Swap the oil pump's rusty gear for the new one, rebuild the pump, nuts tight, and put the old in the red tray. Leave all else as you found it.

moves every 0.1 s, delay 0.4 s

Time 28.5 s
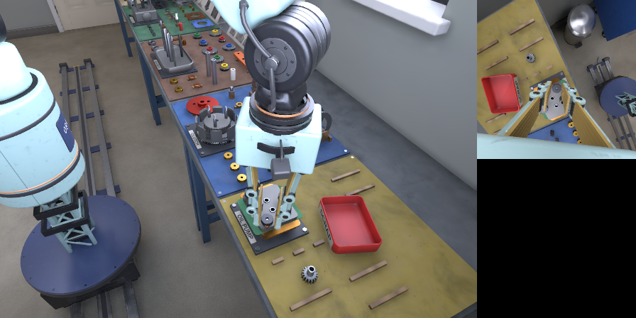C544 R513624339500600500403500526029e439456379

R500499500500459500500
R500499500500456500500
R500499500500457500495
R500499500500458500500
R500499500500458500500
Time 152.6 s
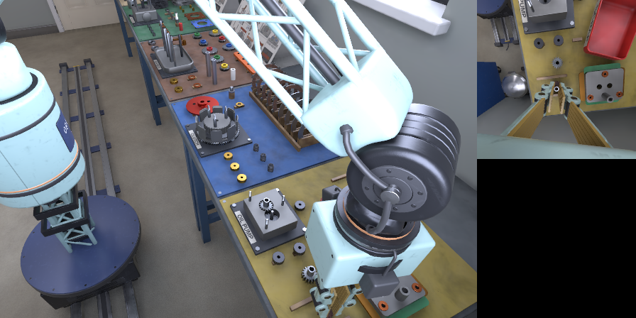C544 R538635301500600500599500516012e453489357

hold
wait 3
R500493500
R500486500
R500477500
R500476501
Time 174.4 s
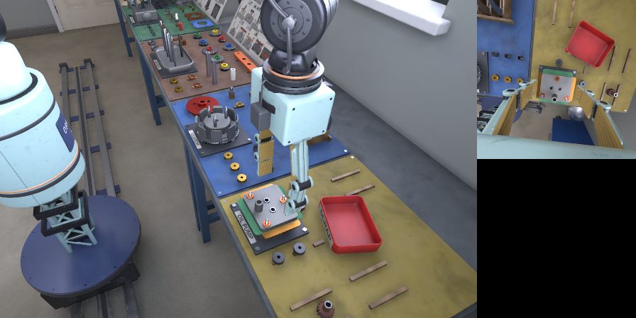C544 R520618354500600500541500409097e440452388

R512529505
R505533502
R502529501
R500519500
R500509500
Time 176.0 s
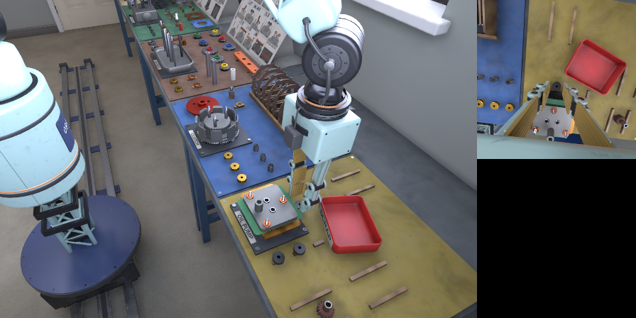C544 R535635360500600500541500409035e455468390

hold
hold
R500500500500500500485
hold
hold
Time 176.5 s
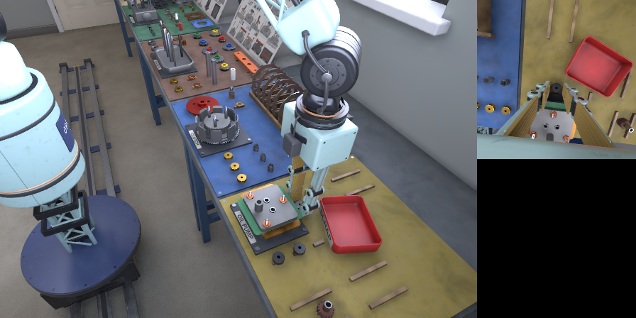C544 R535639360500600500541500409035e457471389

hold
hold
hold
R500499500500500500494
hold
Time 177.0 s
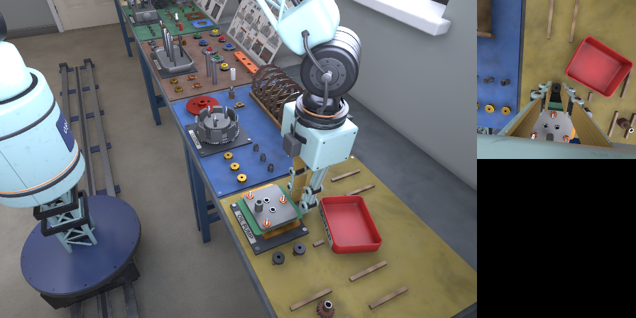C544 R535639360500600500541500409024e457471389

hold
hold
R500493500
R500485500
R500470500
R500461500
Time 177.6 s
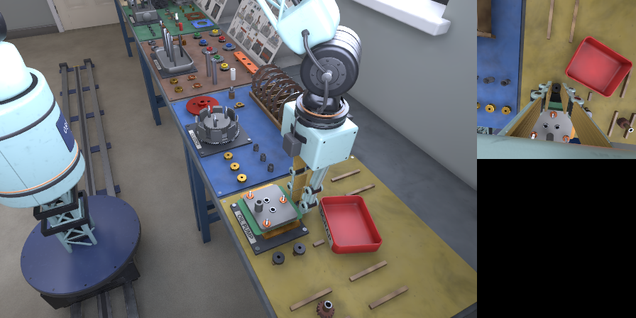C544 R535639360500600500541500409024e456470389

R499455500501496501500
R499457500501490501500
R497469499501479501500
R495481497500468501500
R493493496500461500500
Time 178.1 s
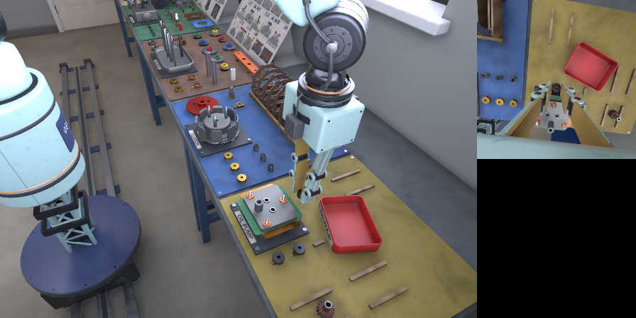C544 R535626360501600499541499409024e452464391

R491497495500459500500
R490500495500458500500
R489500495500458501500
R490500496500459501500
R491500496500459500500
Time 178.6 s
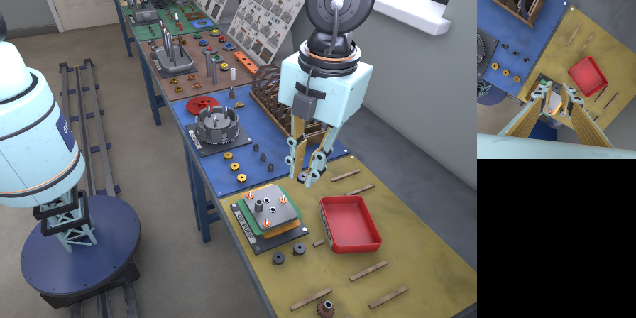C544 R532614359500600500580500440024e446457392

R491500496500459500500
R490500496500458500500
R491499496500459501500
R492500496500462501500
R495506497500472501500
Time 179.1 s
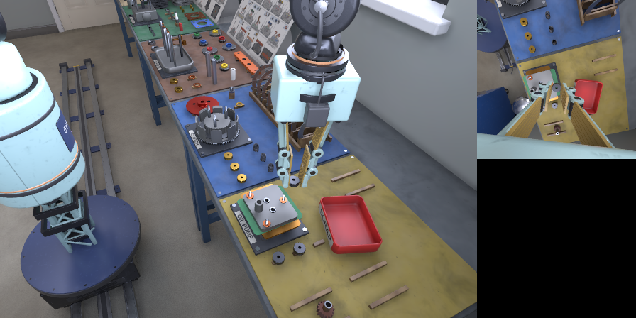C544 R527614357500600500599500510024e443454391

R497511499500483500500
R499514500
R500512500499498500500
R500507500
hold
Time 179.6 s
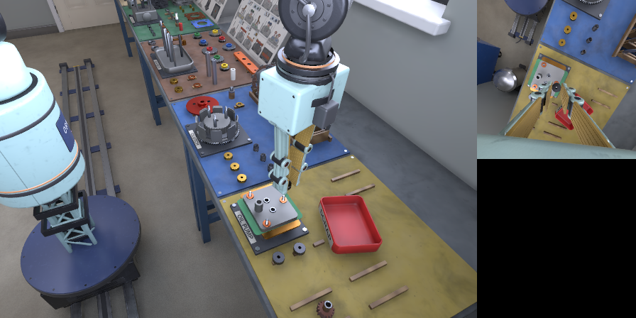C544 R523615355499600500575500566024e441453390

R500499500500500499500
hold
hold
R500500500
R500502500
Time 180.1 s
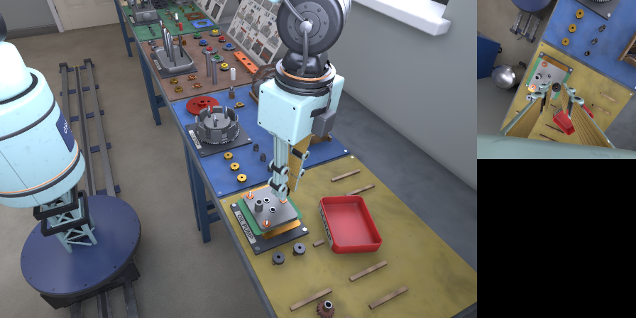C544 R523619355499600499572501569024e443455389

R501504499
R501505499
R501505500
R500505500
R500506500500499500500
R500506500
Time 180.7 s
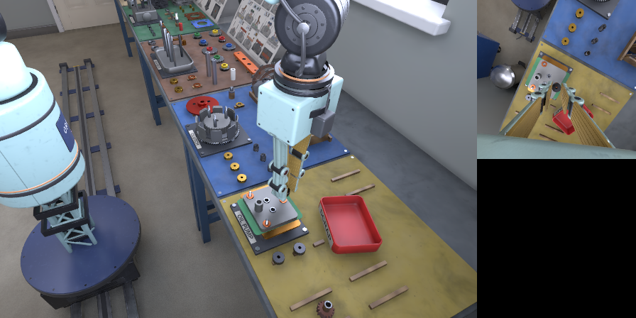C544 R523620355500600500572500569024e443455389

R500505500
hold
R500501500
R500500500
hold
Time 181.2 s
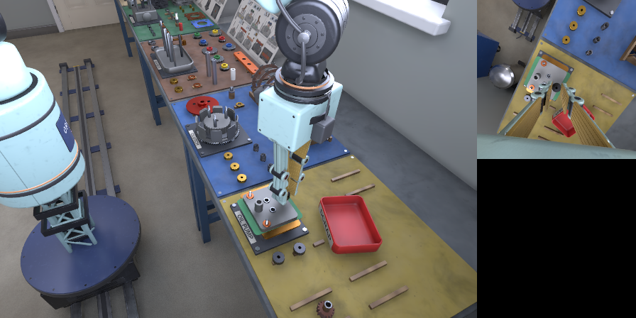C544 R524623355500600500571500570024e445457388

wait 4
R500500500500517500500
R499500501500535500500
R499500501501543500500
R499500501501542500500
R499500501501542500500
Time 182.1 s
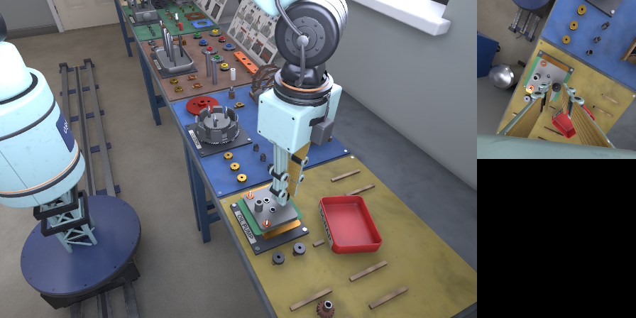C544 R523624355500600500573500569024e445457388

R499500501500543500500
R499500501500543500500
R500500501500543500500
R500500501501543500500
R500500501501543500500
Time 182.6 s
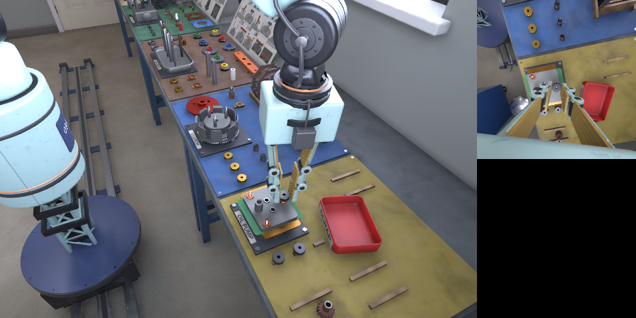C544 R523624355500600500600500500024e445457388

R500500501500543500500
R500500501500543500500
R500500501500542500500
R500500500501542499500
R501500500500543500500
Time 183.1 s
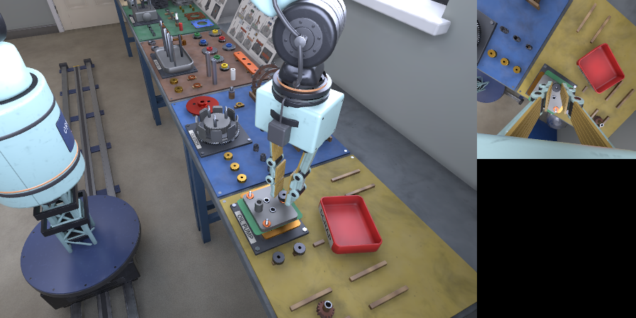C544 R523624355500600500572500430024e444457388

R501500500500543500500
R501500500500543500500
R501500500500542499500
R501500500500542499500
R501500500500543500500
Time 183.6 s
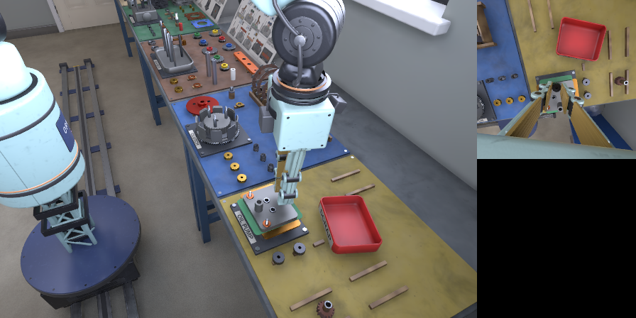C544 R523624355500600499503499400024e445457388

R500500499500543500500
R500500499500543500500
R500500499500542499500
R500500499500543500500
R500500499500543500500
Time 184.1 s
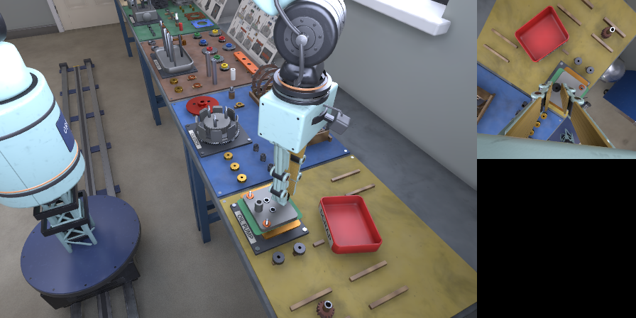C544 R523624355500600499432499426024e445457389

R500500499500543500500
R500500499500542500500
R499500499500542500500
R499500499499543500500
R499500499499543500500
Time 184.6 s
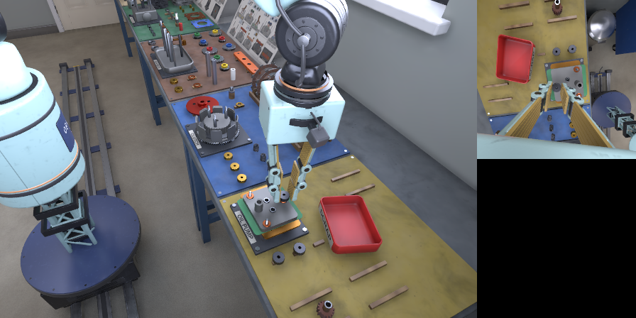C544 R523624355500600500400500494024e445457388

R499500499500543500500
R499500499500542500500
R499500499500543500500
R499500499499543501500
R499500499500543501500
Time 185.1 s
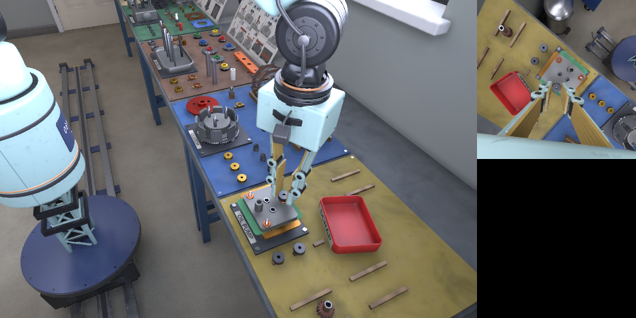C544 R523624355500600500424500565024e445457388

R498500500500542500510
R498500500500521500504
R499500500500489500500
R501501500500465500500
R500500500500457500500
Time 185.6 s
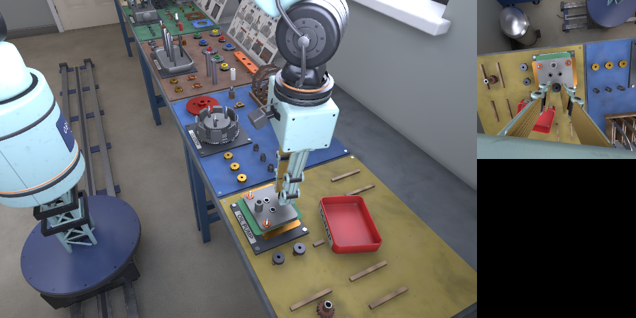C544 R524624355500600500491500600024e445458388

R500500500500457500500
R500500500500458500500
R500500500500458500500
R500500500500458500500
R500500500500458500500
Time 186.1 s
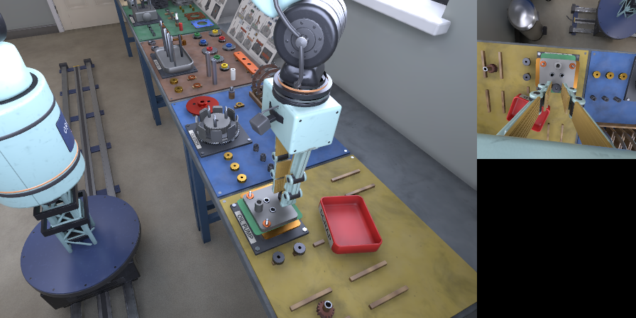C544 R523624355500600500458500591028e445457388

R500500500500458500500
R500500500500458500500
R500500500500458500500
R500500500500458500500
R500500500500458500500
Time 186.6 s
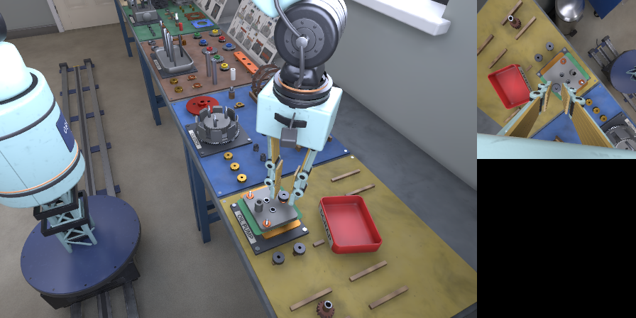C544 R523624355500600500407500537028e445457388

R500500500500458500500
R500500500500458500500
R500500500500458500500
R500500500500458500500
R500500500500458500500
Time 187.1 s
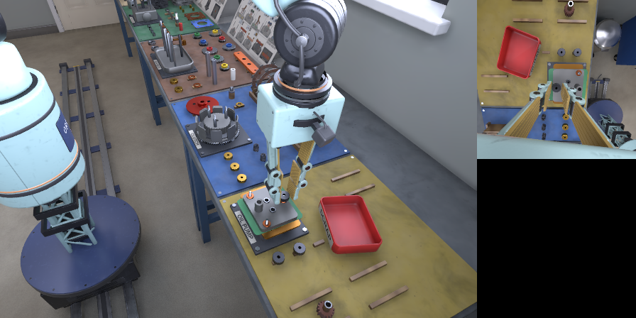C544 R523624355500600500407500463028e445457388

R500500500500458500500
R500500500500458500500
R500500500500458500500
R500500500500457500500
R500500500500458500500
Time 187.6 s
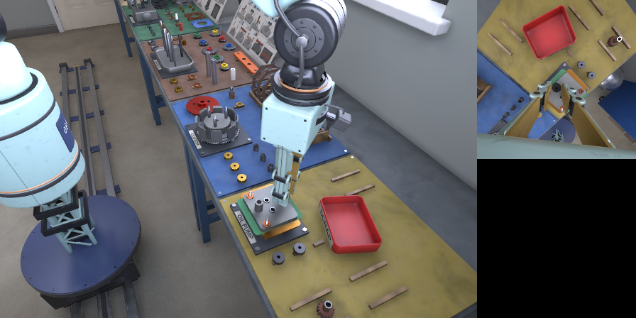C544 R523624355500600500457500409028e445457388

R500500500500458500500
R500500500500458500500
R500500500500458500500
R500501500500458500500
R500500500500458500500
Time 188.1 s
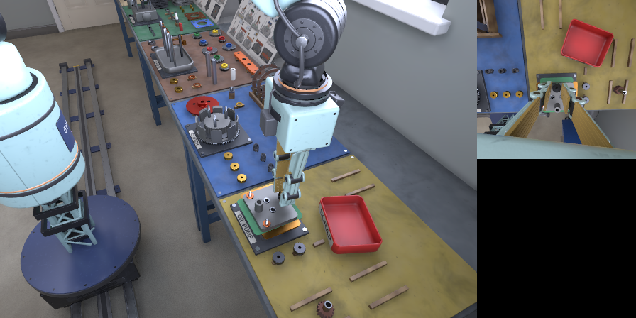C544 R523624355500600500532500405028e445457388

R500499500500458499500
R500500500500458500500
R499500499500458500500
R500500500500458500500
R500500500500458500500
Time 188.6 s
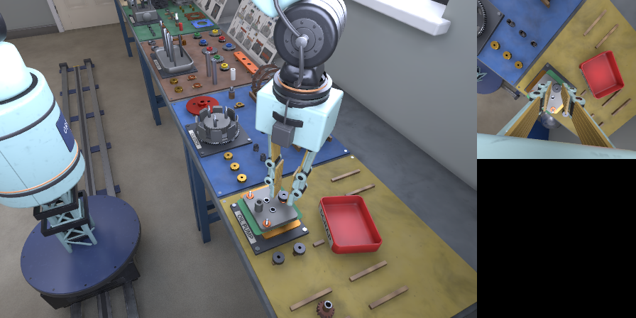C544 R523624355500600500588500453028e445457388

R500500500500458500500
R500501500500458500500
R500500500500458500500
R500499500500460500500
R500500500500473500500
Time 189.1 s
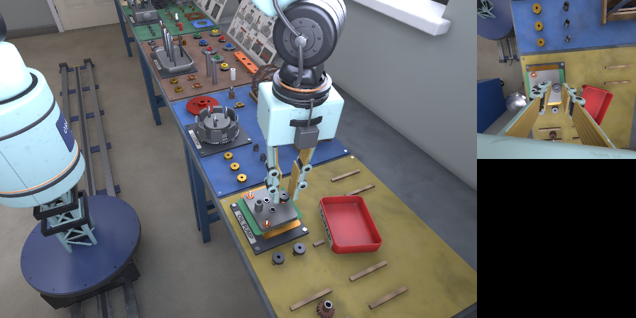C544 R523624355500600500596500527028e445457388

hold
hold
R500500500500500500500
hold
hold
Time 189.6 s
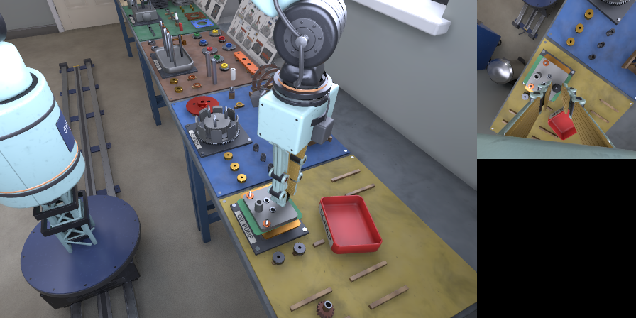C544 R523624355500600500563500578028e445457388

R500500500500517500492
R500500500500534500500
R500500500500543500500
R500500499500543500500
R500500499500542500500
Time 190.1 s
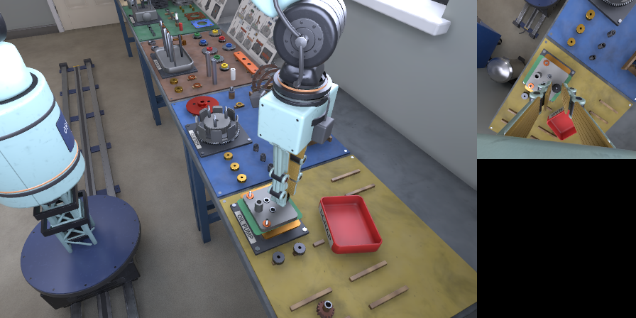C544 R523624355500600500564500577028e445457388

R500500499500542500495
R500500500500542500500
R500500499500542500500
R499500499500542500500
R499500499500543500500
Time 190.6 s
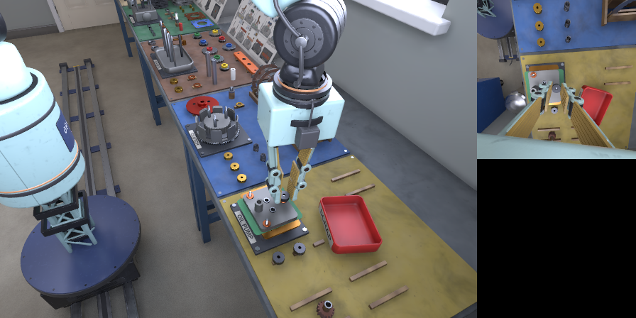C544 R523624355500600500599500513023e445457388

R499500499500543500500
R499500499500542500500
R499500499500542500500
R499500500500542501500
R499500500500542501500
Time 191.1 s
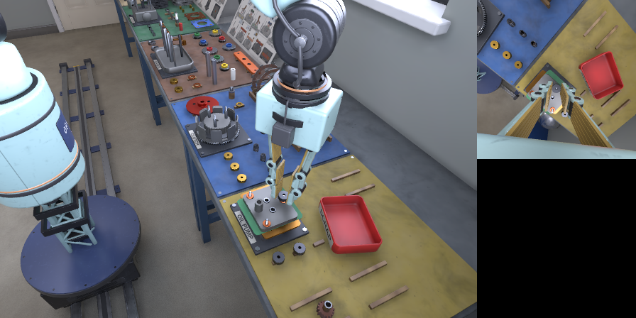C544 R523624355501600500581500441023e445457388

R499500500500542500500
R499500500500542500500
R499500500500542500500
R499500500500542501500
R499500500500542500500
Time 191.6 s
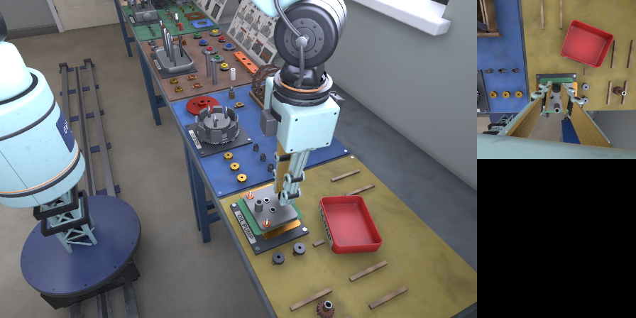C544 R523624355500600500518500402023e445457388

R499500500500542500500
R499500500501542500500
R499500500501542500500
R499500500501542500500
R499500500500543500500
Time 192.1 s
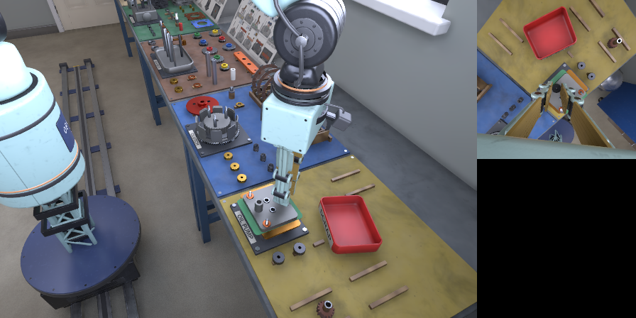C544 R523624355500600499446500416023e445457388

R499500500500543500500
R499500501500542500500
R499500501500542500500
R499500501500542500500
R500500500501542500500
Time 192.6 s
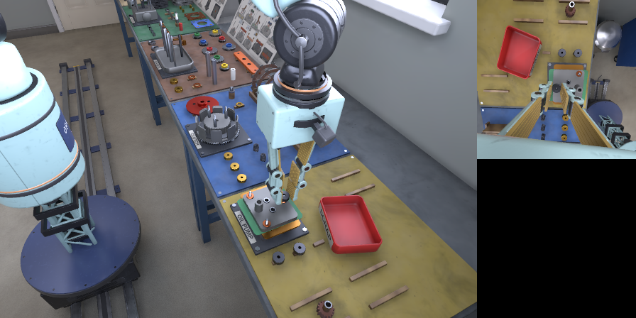C544 R523624355500600500403500477023e445457388

R500500500501542500500
R500500500500542500500
R500500501500542500500
R500500501500542500500
R500500500501542500500
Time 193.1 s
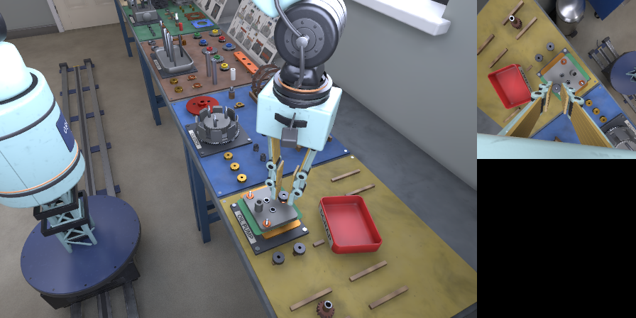C544 R523624355500600500413500550023e445458388

R500500500500542500500
R500500500500542500500
R500500500500530500510
R500500500500499500505
R500500500500471500500
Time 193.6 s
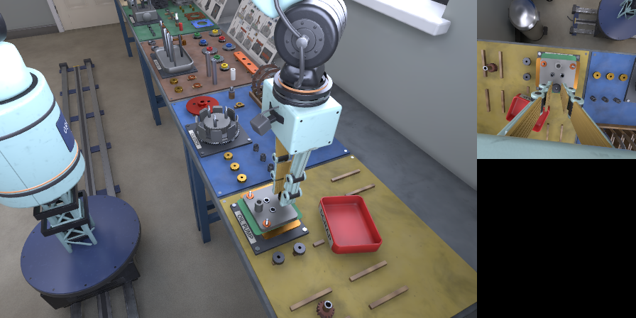C544 R523624355500600500472500596023e445458388

R500500500500458500500
R500500500500457500500
R500500500500457500500
R500500500500458500500
R500500500500458500500
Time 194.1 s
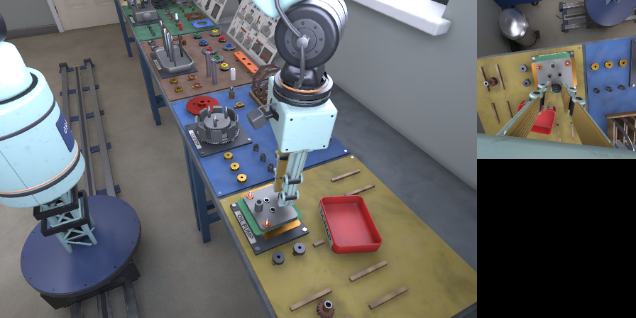C544 R523624355500600500478500598029e445458388

R500500500500458500500
R500500500500458500500
R500500500500458500500
R500500500500458500500
R500500500500458500500
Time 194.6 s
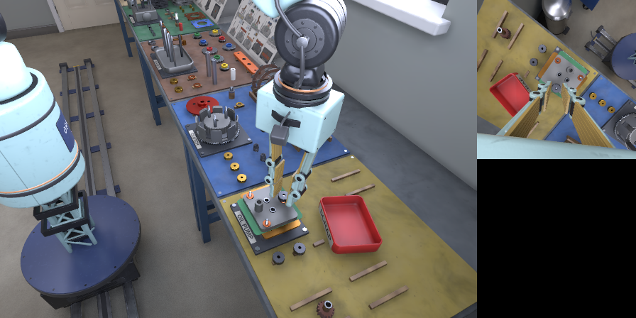C544 R523624355500600500416500555029e445458388

R500500500500458500500
R500500500500458500500
R500500500500458500500
R500500500500458500500
R500500500500458500500
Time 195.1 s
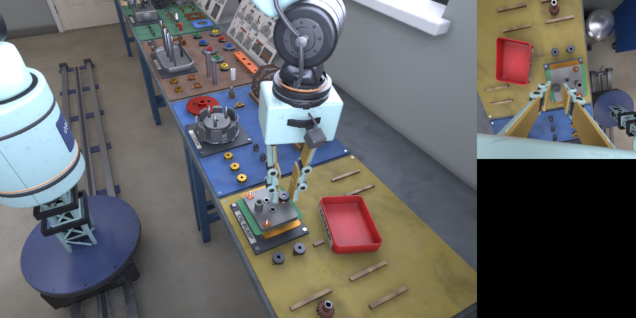C544 R523624355500600499402500483029e445457388

R500500500500458500500
R500500500500458500500
R500500500500458500500
R500500500500458500500
R500500500500458500500
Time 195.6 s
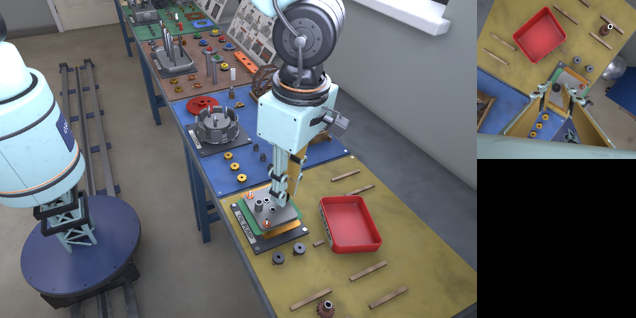C544 R523624355500600500441500420029e445457388

R500500500500458500500
R500500500500458500500
R500500500500457500500
R500500500500458500500
R500500500500458500500
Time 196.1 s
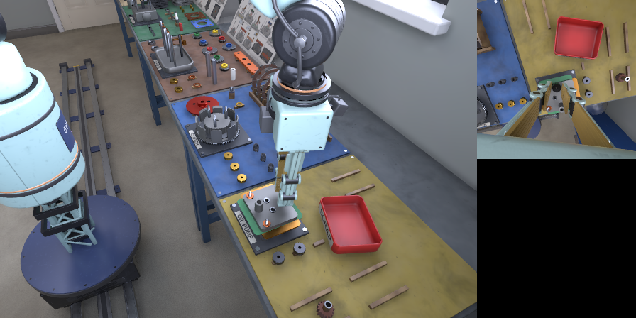C544 R523624355501600500512500401029e445457388

R500500500500458500500
R500500500500458500500
R500500500500458500500
R500500500500458500500
R500500500500458500500
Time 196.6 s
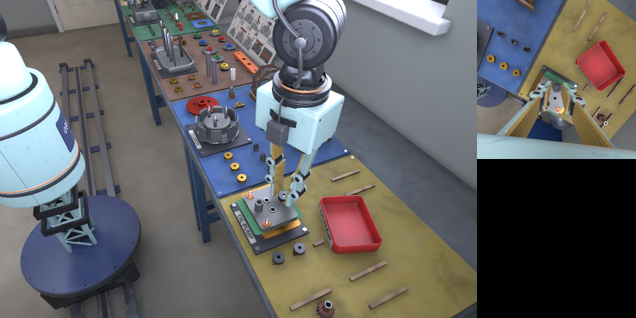C544 R523624355500600501577500437029e445457388

R500500500500458499500
R500500500500458499500
R500500499500458500500
R500500500500458500500
R500501500500458500500
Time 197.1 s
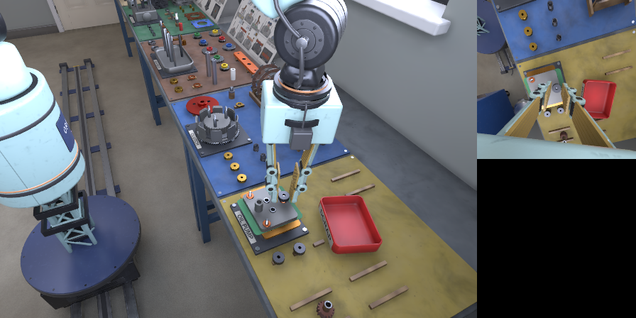C544 R523624355500600501600500507029e445458388

R500500500500468500500
R500500500500485500500
R500500500500497500500
hold
R500499500500500500492
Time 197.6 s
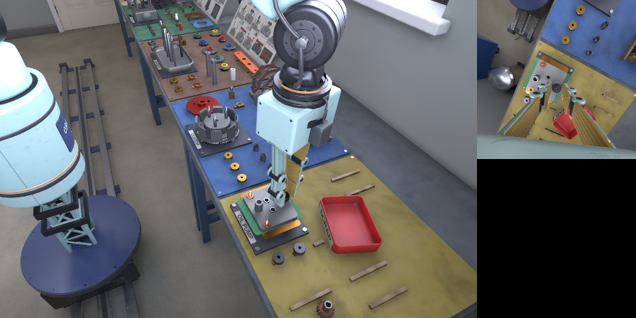C544 R523624355500600501568500573029e445458388

R500500500500511500500
R500500500500527500500
R500500500500539500494
R500500500500542500500
R500500500500542500500
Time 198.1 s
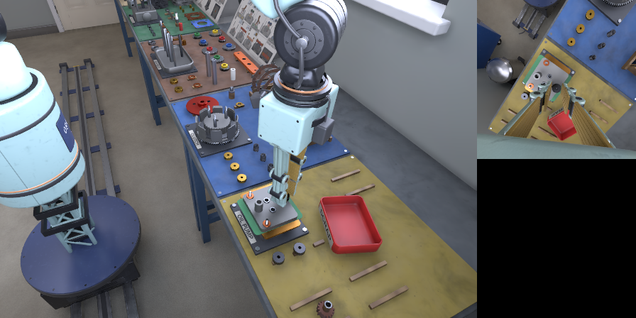C544 R523624355500600501563500577025e445458388

R500500499500542500500
R500500499500542500500
R500500499500543500500
R500500500500542500500
R499500500500542500500
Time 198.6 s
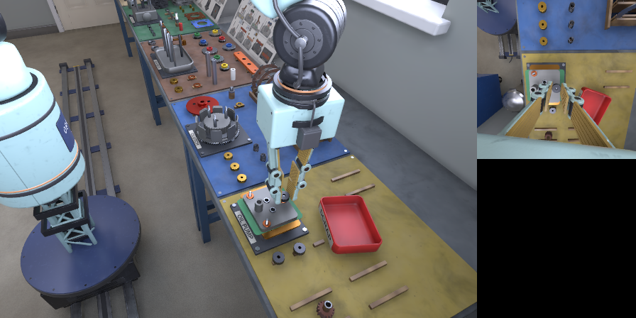C544 R523624355500600500598500519024e445457388

R499500499500542501500
R499500499500542501500
R499500499500542500500
R499500500500542500500
R499500500500543500500
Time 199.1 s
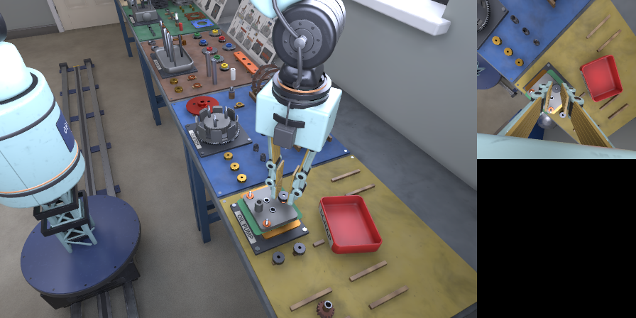C544 R523624355501600500584500446024e445457388

R499500500500542501500
R499500500500542501500
R499500500500542500500
R499500500500543500500
R499500500500542500500
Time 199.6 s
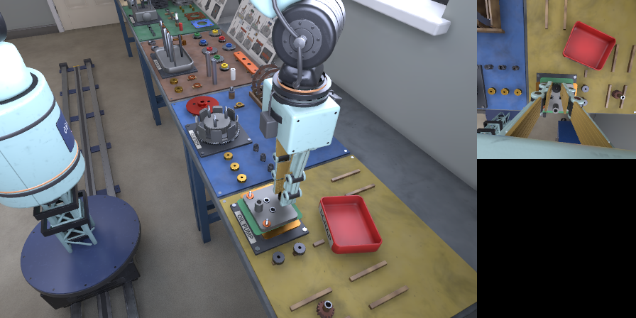C544 R523624355501600500524500403024e445457388

R499500500501542501500
R499500500501542501500
R499500500500542500500
R499500500500542500500
R499500500500542500500
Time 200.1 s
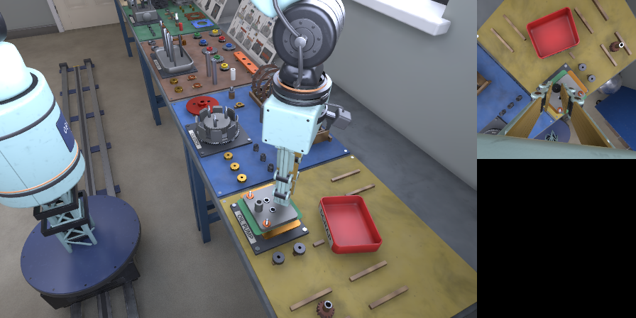C544 R523624355500600499451500413024e445457388

R499500500501543500500
R499500501500543500500
R499500501500542500500
R499500501500542500500
R499500500501542500500
